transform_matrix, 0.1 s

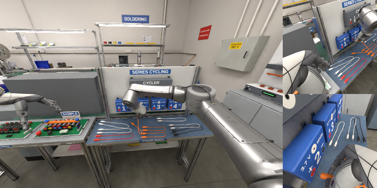R 732 -19 894, 52 31 -80, 4 -94 -35, 1, tips 18 38 122, 19 62 123, 7 48 68, -11 46 60. L 513 401 1060, -12 -32 -94, -94 34 1, 104, tips 9 10 133, 25 -112 135, 6 -113 135, -11 -113 131. Base. Camera 147 -5 1341, 90 -7 -44, -8 -100 0
right matrix: 0.853 0.035 0.520 0.732 -0.152 -0.938 0.312 -0.019 0.499 -0.345 -0.795 0.894; gripper: 0.001; thumb: 0.018 0.038 0.122; index: 0.019 0.062 0.123; middle: 0.007 0.048 0.068; ring: -0.011 0.046 0.060
left matrix: -0.318 -0.940 -0.121 0.513 -0.884 0.340 -0.320 0.401 0.343 0.006 -0.939 1.060; gripper: 0.104; thumb: 0.009 0.010 0.133; index: 0.025 -0.112 0.135; middle: 0.006 -0.113 0.135; ring: -0.011 -0.113 0.131
base: 0.000 0.000 0.000

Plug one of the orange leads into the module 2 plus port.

right matrix: 0.853 0.035 0.520 0.732 -0.152 -0.938 0.311 -0.019 0.499 -0.345 -0.795 0.894; gripper: 0.000; thumb: 0.019 0.043 0.119; index: 0.020 0.056 0.120
left matrix: -0.318 -0.940 -0.122 0.513 -0.884 0.340 -0.320 0.401 0.343 0.006 -0.939 1.059
